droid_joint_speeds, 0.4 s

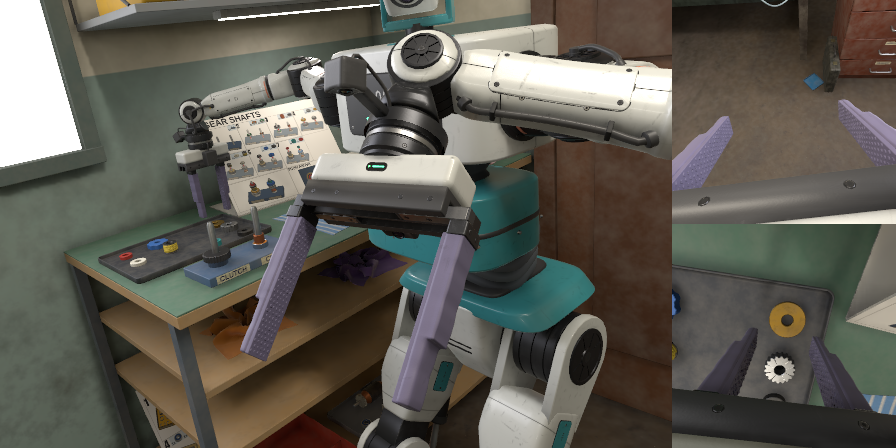R joints 77 117 -88 80 -82 82 -133, 157 -719 55, 0 1 -100, -99 -11 0, 63. L joints 83 67 -68 131 -127 93 -106, 511 319 211, 69 20 -69, 29 -96 0, 128. Torso joints 322. Base. Camera 687 615 429, -53 -78 -31, -79 59 -14

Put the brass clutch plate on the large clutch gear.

[0.00, -0.10, -0.13, -0.21, 0.05, -0.11, -0.13, 0.51, 0.00, 0.00, 0.00, 0.00, 0.00, 0.00, 0.00, 0.00, 0.000, 0.000, 0.000, 0.000]
